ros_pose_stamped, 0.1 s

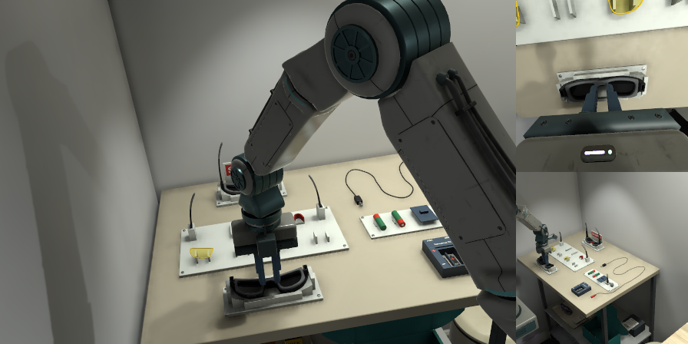R 467 269 45, 0 1 -100, -1 -100 -1, 16. Camera -210 304 621, 88 -5 -46, -11 -99 -11
pose: {position: {x: 0.4666, y: 0.2692, z: 0.0451}, orientation: {x: -1.000, y: 0.003, z: -0.001, w: 0.004}}
gripper: {position: 0.0164}

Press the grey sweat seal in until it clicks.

pose: {position: {x: 0.4665, y: 0.2694, z: 0.0354}, orientation: {x: -1.000, y: 0.003, z: 0.000, w: 0.004}}
